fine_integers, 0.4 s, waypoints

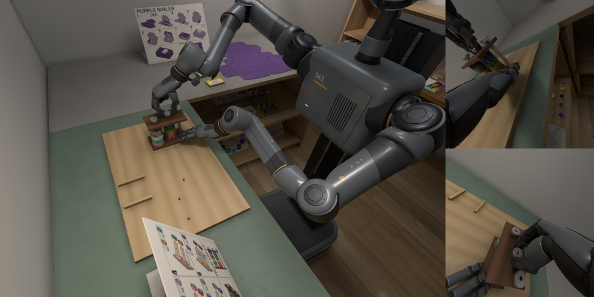R 562 -313 140, -1 0 -100, 98 -19 -1, 17, tips 16 29 124, 25 63 125, 6 61 124, -14 42 56. L 446 -220 5, 4 -4 -100, -69 72 -6, 28, tips 58 -103 74, 33 -143 96, 6 -153 101, -22 -144 97. Base. Camera 707 388 660, -34 -62 -71, -90 44 5
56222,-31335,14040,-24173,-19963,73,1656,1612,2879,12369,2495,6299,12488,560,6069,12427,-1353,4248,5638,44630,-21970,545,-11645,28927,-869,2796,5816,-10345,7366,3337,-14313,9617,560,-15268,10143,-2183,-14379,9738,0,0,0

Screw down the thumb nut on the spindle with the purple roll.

56426,-31326,13905,-30366,-8084,81,198,1937,4356,11965,2395,5409,12218,560,5603,12217,-1342,4254,5626,44589,-21633,-537,-11808,29181,11,1286,5863,-10306,7390,3319,-14368,9574,560,-13498,11729,-2202,-14363,9741,-5,8,5
